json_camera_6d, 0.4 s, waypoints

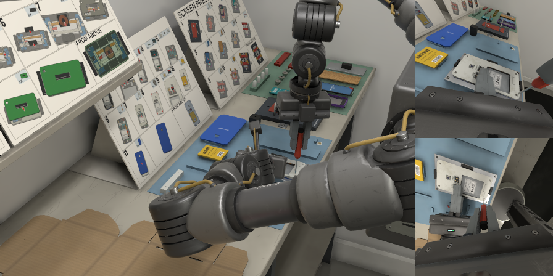R 207 12 1467, -3 87 48, 99 -2 11, 14. L 137 54 1537, 19 -5 98, 97 15 -18, 0. Base. Camera 823, 4 -87 -49
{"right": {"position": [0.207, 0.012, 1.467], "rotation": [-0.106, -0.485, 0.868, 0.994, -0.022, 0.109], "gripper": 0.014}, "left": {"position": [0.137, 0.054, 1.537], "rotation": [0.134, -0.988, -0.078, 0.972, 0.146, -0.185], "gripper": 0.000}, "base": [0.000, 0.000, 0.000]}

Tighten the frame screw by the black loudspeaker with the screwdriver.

{"right": {"position": [0.207, 0.011, 1.467], "rotation": [-0.832, -0.293, 0.472, 0.554, -0.385, 0.738], "gripper": 0.000}, "left": {"position": [0.136, 0.060, 1.539], "rotation": [0.136, -0.989, -0.062, 0.972, 0.146, -0.185], "gripper": 0.000}, "base": [0.000, 0.000, 0.000]}
